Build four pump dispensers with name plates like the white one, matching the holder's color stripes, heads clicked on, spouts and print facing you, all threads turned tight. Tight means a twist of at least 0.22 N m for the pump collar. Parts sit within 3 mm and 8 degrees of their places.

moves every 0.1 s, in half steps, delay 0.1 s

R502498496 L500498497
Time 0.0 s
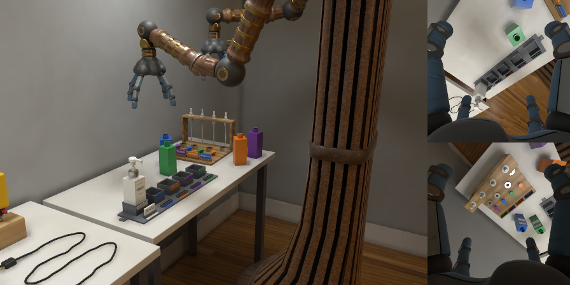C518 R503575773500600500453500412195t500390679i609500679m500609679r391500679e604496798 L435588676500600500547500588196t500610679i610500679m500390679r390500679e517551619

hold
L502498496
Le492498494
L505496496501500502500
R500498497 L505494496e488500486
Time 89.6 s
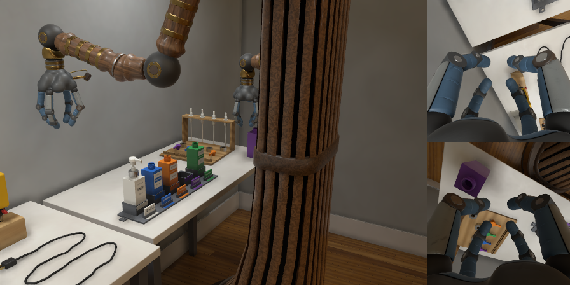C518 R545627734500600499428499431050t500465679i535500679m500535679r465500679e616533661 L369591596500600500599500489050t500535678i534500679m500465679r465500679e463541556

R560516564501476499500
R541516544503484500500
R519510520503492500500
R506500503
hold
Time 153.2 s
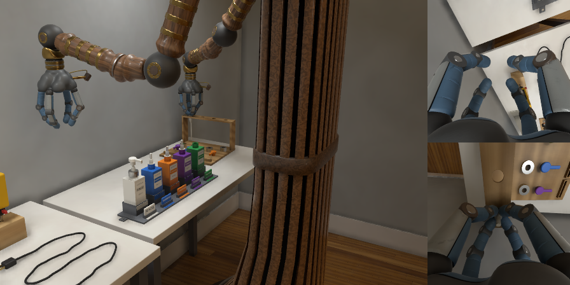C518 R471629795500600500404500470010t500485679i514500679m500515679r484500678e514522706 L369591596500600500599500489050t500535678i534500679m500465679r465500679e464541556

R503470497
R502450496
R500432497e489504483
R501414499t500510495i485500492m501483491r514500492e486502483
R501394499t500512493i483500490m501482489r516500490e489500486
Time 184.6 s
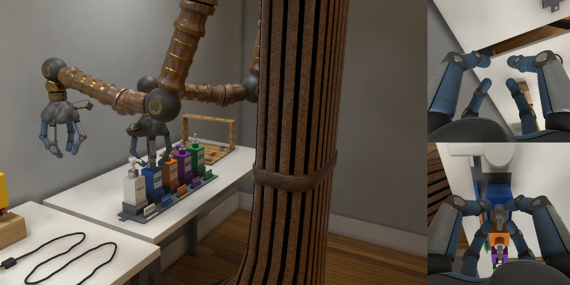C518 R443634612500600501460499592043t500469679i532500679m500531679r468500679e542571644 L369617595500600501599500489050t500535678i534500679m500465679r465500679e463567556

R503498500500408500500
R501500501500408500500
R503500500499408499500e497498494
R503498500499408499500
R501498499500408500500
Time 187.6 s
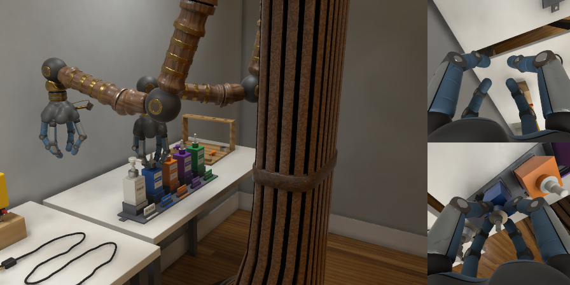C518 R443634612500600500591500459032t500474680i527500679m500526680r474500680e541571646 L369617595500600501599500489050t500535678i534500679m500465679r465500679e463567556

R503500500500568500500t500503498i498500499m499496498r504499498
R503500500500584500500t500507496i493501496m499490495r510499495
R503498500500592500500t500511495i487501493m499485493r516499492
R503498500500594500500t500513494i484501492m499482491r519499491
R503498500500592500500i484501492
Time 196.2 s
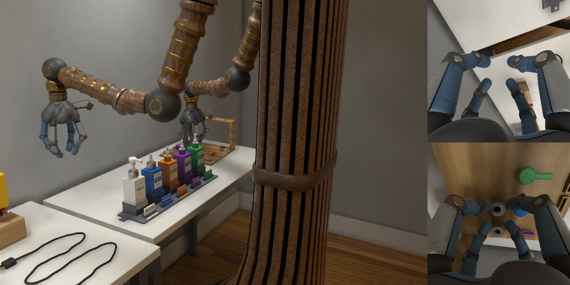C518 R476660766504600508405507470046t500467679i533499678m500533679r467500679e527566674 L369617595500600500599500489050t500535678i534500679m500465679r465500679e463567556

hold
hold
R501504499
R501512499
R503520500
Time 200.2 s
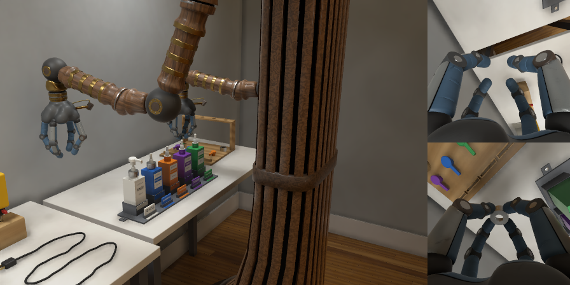C518 R462634706496600508474507404029t500478679i525500678m500526679r476500679e561573659 L369617595500600500599500489050t500535678i534500679m500465679r465500679e463567556

R485460382496408498500e521500505
R485458382497408500500
R484456378497406500500
R486458381499414499500
R486462381497422497500
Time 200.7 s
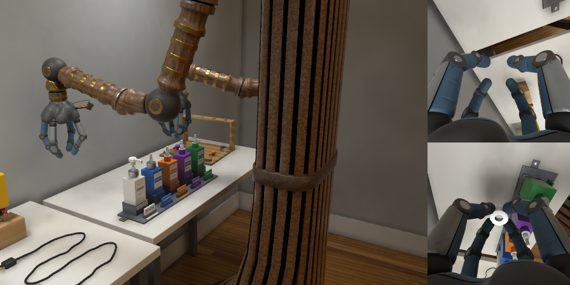C518 R458623673493600502556506418029t500477679i524500678m500526678r476500679e565573660 L369617595500600500599500489050t500535678i534500679m500465679r465500679e463567556

R488466379497432497500
R491472379499440499500
R495480381497448500500
R499490388497456500500
R502502415499468499500
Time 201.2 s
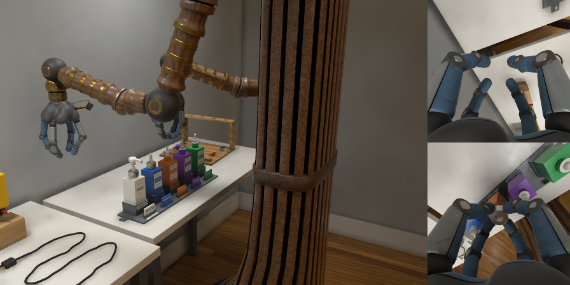C518 R455616640494600498592504460029t500477679i524500678m500526678r476500679e559573657 L369617595500600500599500489050t500535678i534500679m500465679r465500679e463567556

R503510442499480501500
R504508472499490501500
R504502493
hold
hold
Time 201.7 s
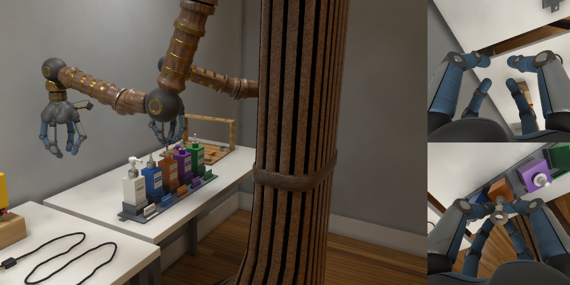C518 R456618632495600498595505469029t500477679i524500678m500526678r476500679e558573656 L369617595500600501599500489050t500535678i534500679m500465679r465500679e463567556

hold
hold
R503500503
hold
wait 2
R503506503499500501500
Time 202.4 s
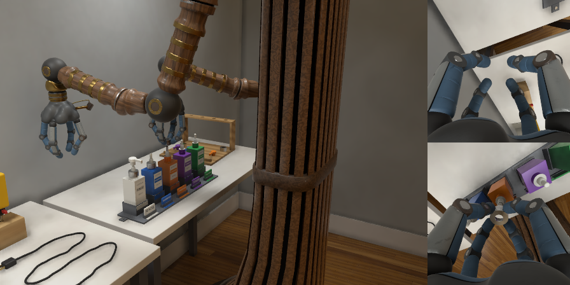C518 R456618632494600497595504469029t500477679i524500678m500526678r476500679e559573656 L369617595500600501599500489050t500535678i534500679m500465679r465500679e463567556

R501514504496500504500
R503524503m500486493r515499492
R503530503
R503534500
R503534500
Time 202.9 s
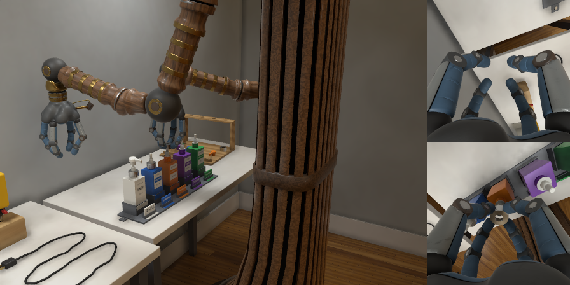C518 R455625633493600496595505469029t500477679i525500678m500526678r476500679e561573657 L369617595500600501599500489050t500535678i534500679m500465679r465500679e463567556

R503530500500500500500
R504526502
R503518500
R503512500
R503508500
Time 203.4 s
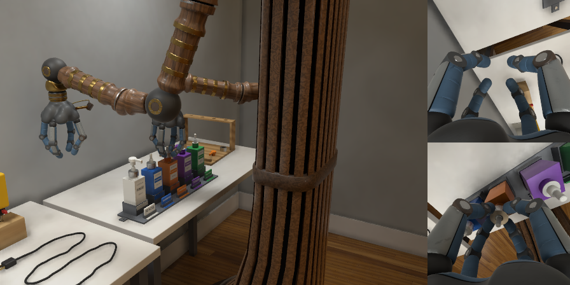C518 R455632633493600496595505469029t500477679i525500678m500526678r476500679e562573657 L369617595500600501599500489050t500535678i534500679m500465679r465500679e463567556

R503506500500504500500
R503502500500524500500
R504502502500546500500
R504502502500568500500
R504502502500586500500
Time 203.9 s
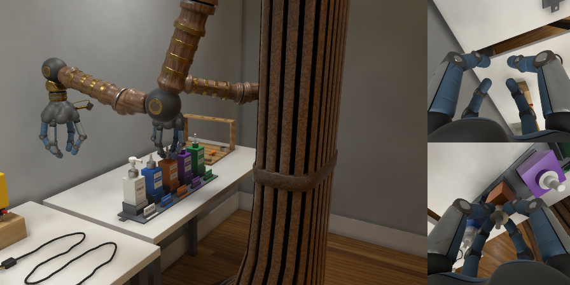C518 R455633633492600498580505440029t500477679i525500678m501526678r476500679e562573657 L369617595500600501599500489050t500535678i534500679m500465679r465500679e463567556

R504502502500592500500m498486494
R504502502500592500500
R503502500500592500500
R503502500500592500500
R503502500500592500500
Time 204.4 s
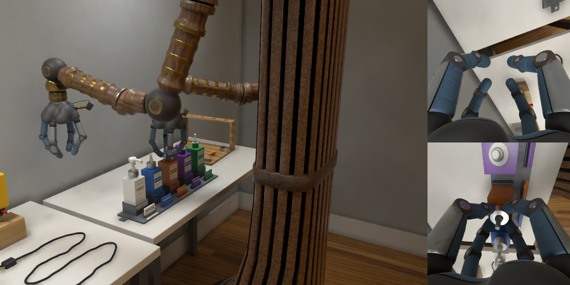C518 R456633633493600505505505400029t500477679i525500678m500526679r476500679e561573656 L369617595500600501599500489050t500535678i534500679m500465679r465500679e463567556

R503502500500592500500
R503502500500592500500
R503502500500592500500
R503502500500594500500
R503502500500596500500
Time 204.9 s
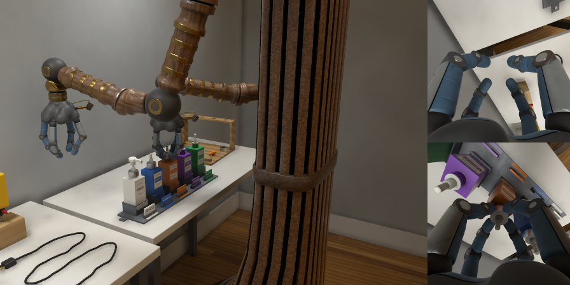C518 R456633633499600509426505433029t500477679i525500678m500526679r476500679e557573654 L369617595500600501599500489050t500535678i534500679m500465679r465500679e463567556

R503502500500596500500
R503502500500596500500
R503502500500596500500
R503502500499596501500
R504502502499596501500
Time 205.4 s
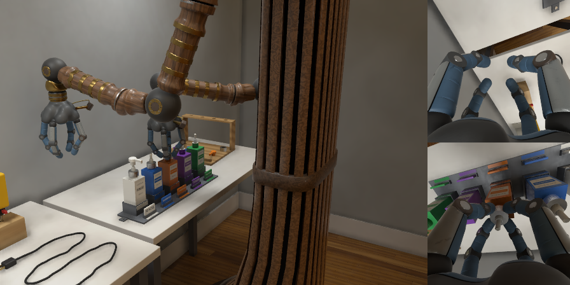C518 R456633633506600506402505518029t500478679i524500678m500526679r476500679e553573653 L369617595500600501599500489050t500535678i534500679m500465679r465500679e463567556

R504502502500596500500
R503504500499596499500i487501494m498485493r515498493
R501504501499596499500
R504502502500596500500
R504502502500596500500
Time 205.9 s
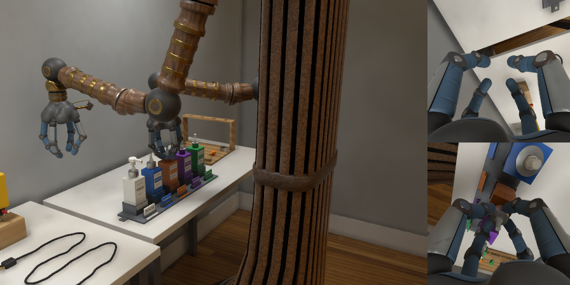C518 R456633632508600499455505589029t500478679i524500678m500526679r476500679e552573653 L369617595500600501599500489050t500535678i534500679m500465679r465500679e463567556

R504504502500596500500
R503504503500596500500
R504502502500596500500
R504504502500596500500
R504504502500594500500
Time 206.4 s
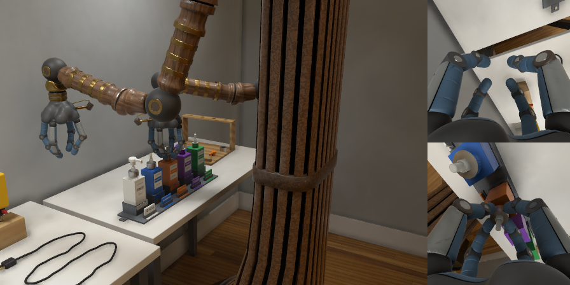C518 R455633632504600493543505590029t500478679i524500678m500526679r476500679e556573654 L369617595500600501599500489050t500535678i534500679m500465679r465500679e463567556

R504504502500590500500
R504502502500578500500
R504502502499560501500e510500510
R504504502499536501500
hold
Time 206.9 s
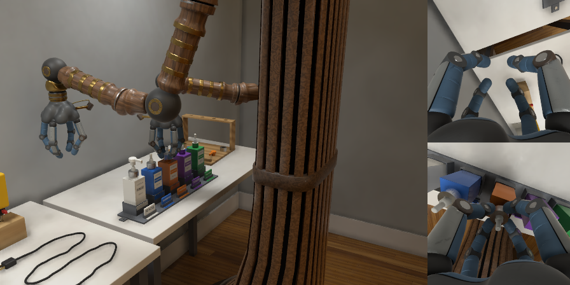C518 R455633633498600492588505548029t500478679i524500678m500526679r476500679e559573655 L369617595500600501599500489050t500535678i534500679m500465679r465500679e463567556

R503502500
hold
Rt500508496i490500495m498488494r512499494
R503502500500502500500t500503498i496500498m499495498r505500498
R503502500500500500500t500499500i501500500m500501500r499500500
R503502500503482500500t500499500i501500500m500501500r499500500
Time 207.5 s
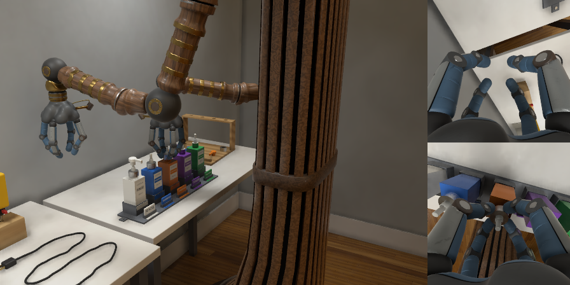C518 R455633633498600492589505546031t500476679i525500678m500527679r475500679e559573655 L369617595500600501599500489050t500535678i534500679m500465679r465500679e463567556

R504502499507458499500t500498500i502500500m500502500r498500500
R504500499507434499500t500498500i502500500m500502500r498500500
R503498500506414500500t500494500i505500500m500505500r495500500
R504498502506406503500t500493500i506500500m500505500r495500500
R504498502507406504500t500495500i504500501m500502500
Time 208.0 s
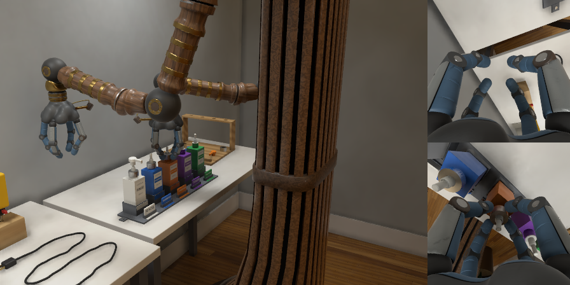C518 R456634633501600498541501591043t500470679i530500678m500532679r470500679e557573654 L369617595500600501599500489050t500535678i534500679m500465679r465500679e463567556

R503498500504406504500i501500501
R503498500501406501500
R503498500500406500500
R503498500500406500500
R503498500500406500500
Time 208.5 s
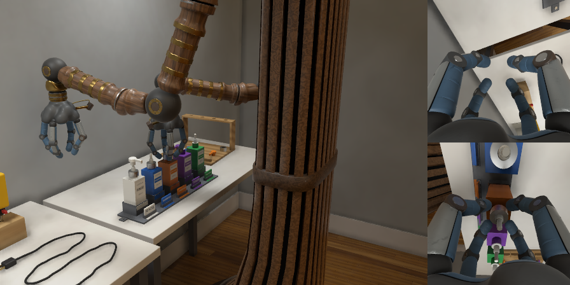C518 R456633633500600500453500588045t500468679i532500679m500532679r468500679e558573654 L369617595500600501599500489050t500535678i534500679m500465679r465500679e463567556

R503500500500406500500
R501500501500406500500
R501498501500406500500
R503498500500406500500
R503500500500406500500
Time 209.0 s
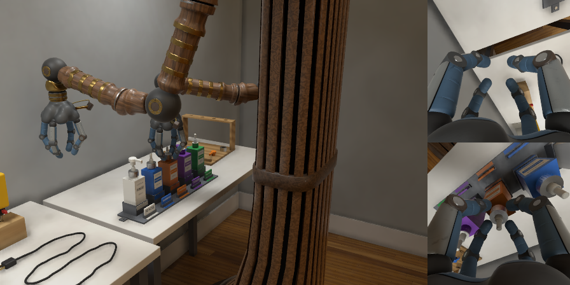C518 R456633633500600500401500516045t500468679i532500679m500532679r468500679e557573655 L369617595500600501599500489050t500535678i534500679m500465679r465500679e463567556

R503500500500406500500
R503498500500406500500
R503498500500406500500
R501498501500408500500
R503500503500408500500
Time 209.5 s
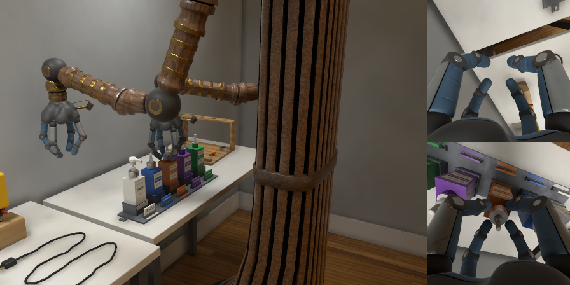C518 R456633633500600500427500432045t500468679i532500679m500532679r468500679e557573654 L369617595500600501599500489050t500535678i534500679m500465679r465500679e463567556

R504500502500406500500
R503498500500406500500
R503498500500408500500
R503500500500422500500
R501500501500442503500
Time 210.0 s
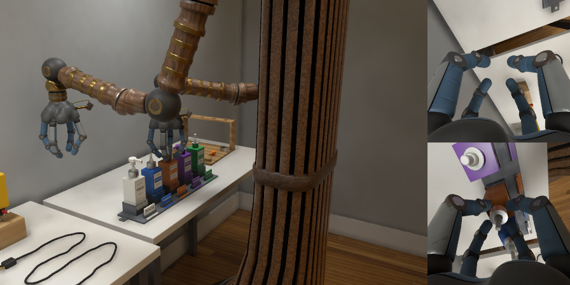C518 R456634633501600500504500400045t500468679i532500679m500532679r468500679e557573654 L369617595500600501599500489050t500535678i534500679m500465679r465500679e463567556

R501498501500468503500
R504498502500490500500
hold
hold
Rt500503500i497500500m500497500r503500500
R503498500500504500500t500505500i494500500m500495500r506500500
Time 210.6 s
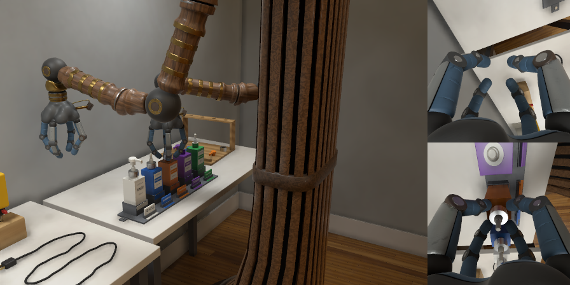C518 R456633633500600500518500402043t500469679i531500679m500532679r468500679e557573655 L369617595500600501599500489050t500535678i534500679m500465679r465500679e463567556

R503498500500506500500t500505500m500494500
R503500500500510500500t500505500i494500500m500494500r506500500
R503500500500526500500t500505500i494500500m500494500r506500500
R501500501500546500500t500501499i498500499m500498499r502500499
R501500501500568500500t500504497i492500496m500493496r508500496
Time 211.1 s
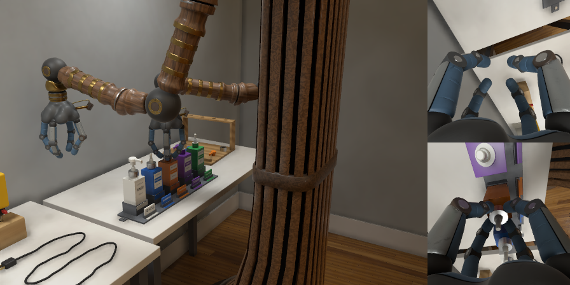C518 R456633633501600500496500400032t500474680i525500680m500526680r474500680e557573654 L369617595500600501599500489050t500535678i534500679m500465679r465500679e463567556

R503500500500584500500t500509495i486500492m499486492r514499492
R503500500500590500500t500511495i483501491m499483492r517499491
R503498500500592500500m499485492
R503498500501594501500
R503498500501594501500
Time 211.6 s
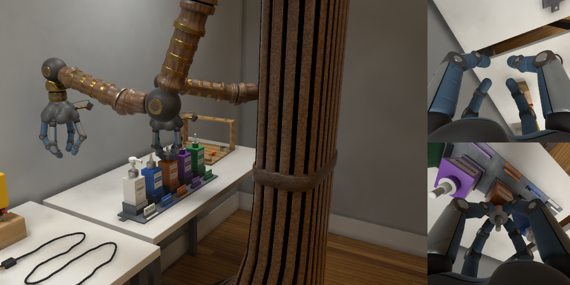C518 R456634633500600500422500438029t500475678i524499679m501524678r475501679e557573654 L369617595500600501599500489050t500535678i534500679m500465679r465500679e463567556

R503500500499592501500i484502492r516498492
R501500501499592501500t500510495m498485493
R501500501500592500500
R503498500500592500500
R503498500500592500500
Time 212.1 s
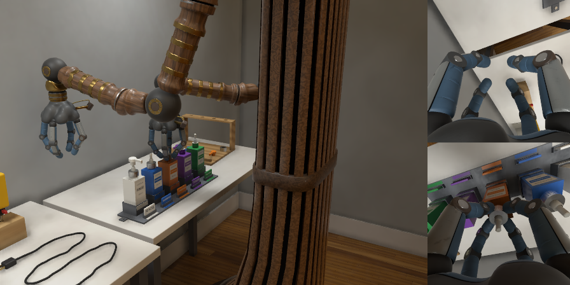C518 R456634633500600500402500522029t500475678i524499679m500524678r475500679e557573654 L369617595500600501599500489050t500535678i534500679m500465679r465500679e463567556

R504498502499592501500
R504500502499592501500
R503500500500594500500
R501500501500594500500
R501498501500592500500i484503491m498485492r516497491
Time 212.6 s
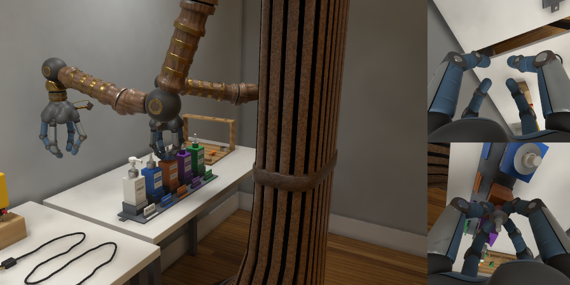C518 R456634633500600500457500590029t500475678i524500679m500524679r475500679e558573654 L369617595500600501599500489050t500535678i534500679m500465679r465500679e463567556

R503498500500592500500
R503498500500592500500
R504500502500592500500
R503500500500588500500
R503500500501572501500
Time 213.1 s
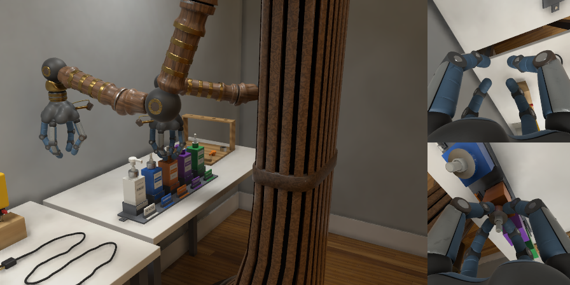C518 R456634633500600500542500591029t500475678i523500678m499524678r475499679e558573653 L369617595500600501599500489050t500535678i534500679m500465679r465500679e463567556

R503498500501550501500
R504498502500524500500i485502493
hold
hold
R503498500500502500500t500509495i486502493m500487493r515499492
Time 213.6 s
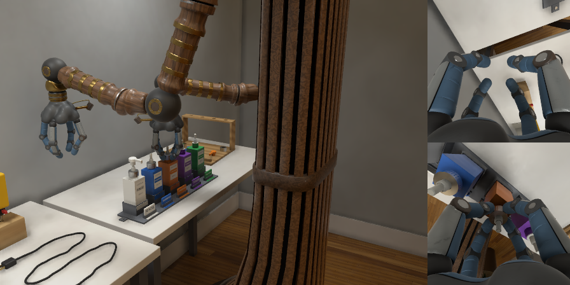C518 R456634633500600500562500579029t500475678i524500678m499524678r475499679e558573653 L369617595500600501599500489050t500535678i534500679m500465679r465500679e463567556

R503498500500500500500t500504498i494501497m500494497r507499497
R503498500500478500500t500499500i501500500m499500500r499500500
R503498500500454500500t500499500m500501500
R503498500500432500500t500498500i501500500m500501500r499500500
R501498501500416500500t500498500i502500500m501502500r499500500
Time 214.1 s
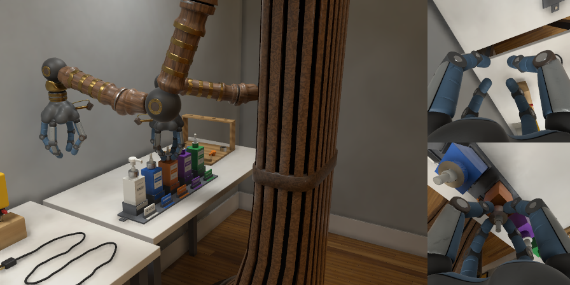C518 R456634633500600500534500594034t500473679i526501679m498526679r473499679e558573653 L369617595500600501599500489050t500535678i534500679m500465679r465500679e463567556

R501498501500410500500t500496500i504499500m501503500r497500500
R503498500500408500500t500496500i506499500m501505500r496501500
R503500500500408500500
R503500500500408500500i503500500
R503498500500408500500
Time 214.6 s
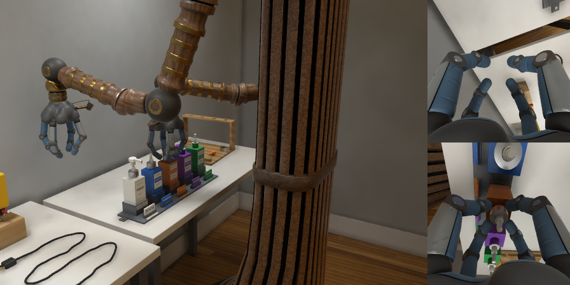C518 R456634633500600500449500586043t500469679i532500679m500531679r468500679e558573653 L369617595500600501599500489050t500535678i534500679m500465679r465500679e463567556

R501498501500408500500
R501500501500408500500
R503500500500408500500
R503498500500408500500
R503498500500408500500
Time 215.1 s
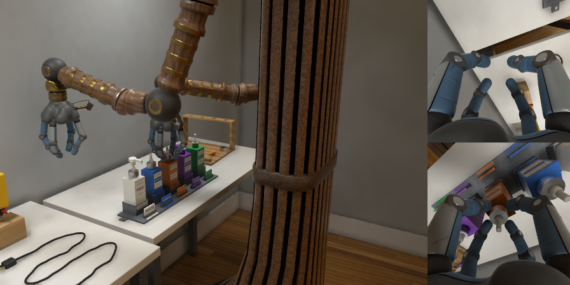C518 R456634633500600500401500514044t500468679i532500679m500532679r468500679e558573654 L369617595500600501599500489050t500535678i534500679m500465679r465500679e463567556

R503498500500408500500
R504498502500408500500
R504500502500408500500
R503500500500408500500
R503498500500408500500
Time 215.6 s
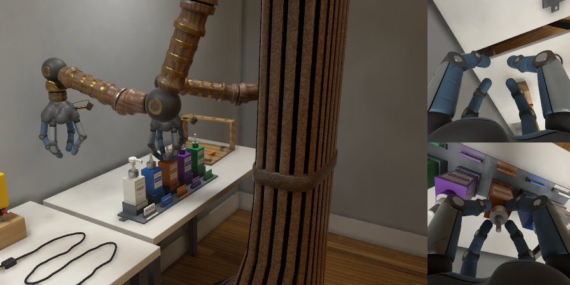C518 R456634633500600500428500431044t500468679i532500679m500532679r468500679e558573654 L369617595500600501599500489050t500535678i534500679m500465679r465500679e463567556

R501498501500410500500
R501500501500410500500
R503500500500408500500
R503498500500408500500
R503498500500408500500
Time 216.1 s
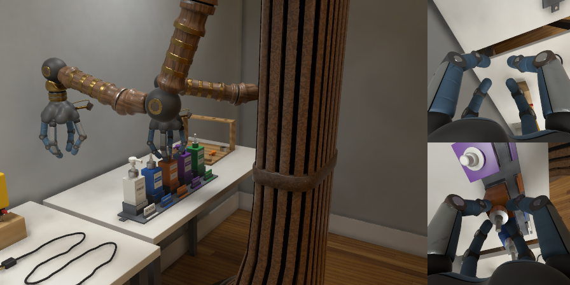C518 R456634633501600500508500400044t500468679i532500679m500532679r468500679e557573654 L369617595500600501599500489050t500535678i534500679m500465679r465500679e463567556

R503498500500408500500
R503498500500408503500
R503498500500408503500
R503500500500420500500
R503500500500438500500
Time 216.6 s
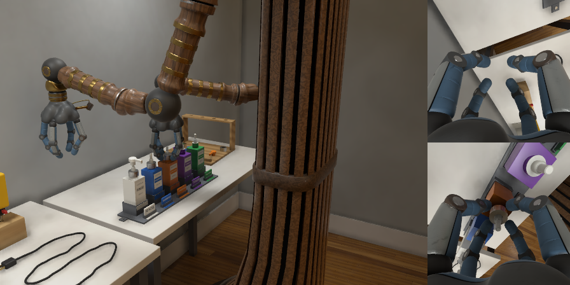C518 R456634633500600500581500441044t500468679i532500679m500532679r468500679e557573654 L369617595500600501599500489050t500535678i534500679m500465679r465500679e463567556

R501498501500462500500
hold
hold
R504500502t500501500i499500500m500499500r502500499
R504500502500504500500t500504500i495500500m500495500r506500499
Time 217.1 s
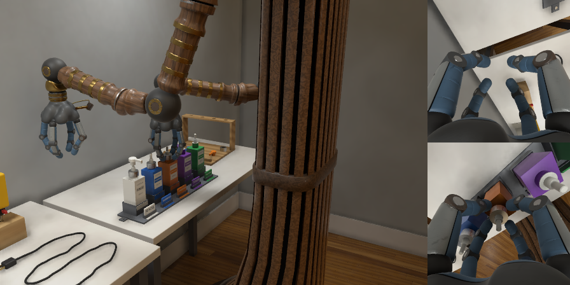C518 R456634633501600500589500455043t500469679i532500679m500532679r469500679e557573654 L369617595500600501599500489050t500535678i534500679m500465679r465500679e463567556

R503498500500506500500t500504500r506500500
R503498500500510500500t500504500i495500500m500495500
R503500500500526500500t500504500i495500500m500495500r505500500
R503500500500546500500t500504500i495500500m500495500r506500500
R503498500501568501500t500499500i499500500m500497500r501500500
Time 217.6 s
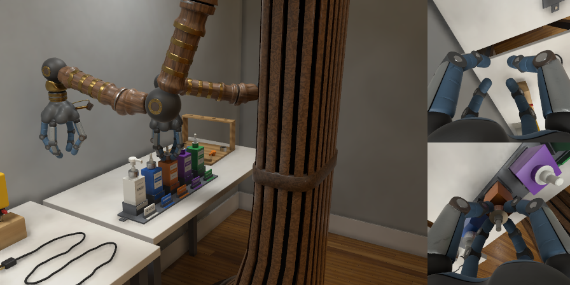C518 R456634633501600500578499437032t500474679i526500680m500525680r475500680e557573654 L369617595500600501599500489050t500535678i534500679m500465679r465500679e463567556

R503500500501586501500t500504498i493501496m500493496r507499496
R503500500500594500500t500508496i487501493m500488493r513499493
R501500501499594501500t500512494i483501491m500484491r517499491
R501498501499594501500
R504498502500594500500
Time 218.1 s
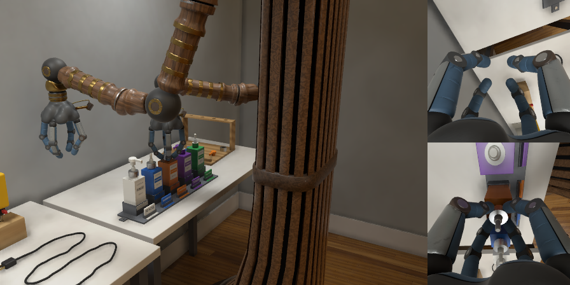C518 R456634633500600500501500400029t500475678i525499679m500524678r476500679e558573654 L369617595500600501599500489050t500535678i534500679m500465679r465500679e463567556

R503498500500594500500t500510495m499485492
R503500500500594500500
R503500500500594500500
R503498500500594500500
R501498501500594500500
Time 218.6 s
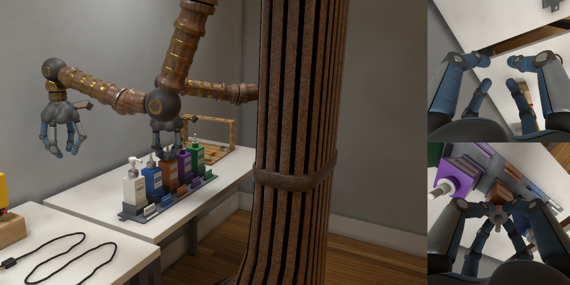C518 R456634633500600500422500438029t500475678i525499679m500524678r476500679e558573653 L369617595500600501599500489050t500535678i534500679m500465679r465500679e463567556

R501498501499594501500
R504500502499594501500
R504500502500594500500
R503498500500594500500
R503498500500594500500
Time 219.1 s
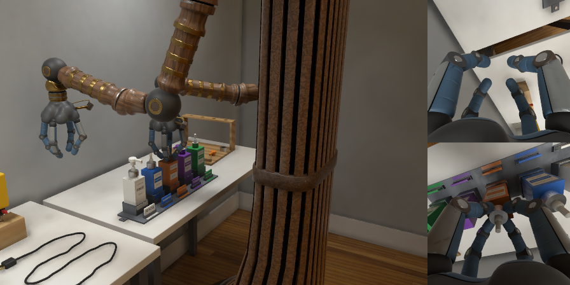C518 R456634633500600500403500524029t500475678i525499678m500524678r476500679e558573653 L369617595500600501599500489050t500535678i534500679m500465679r465500679e463567556

R501498501500594500500
R503500500499594501500
R503500500499594501500m499486493r516498491
R504498502500594500500
R503498500500594500500
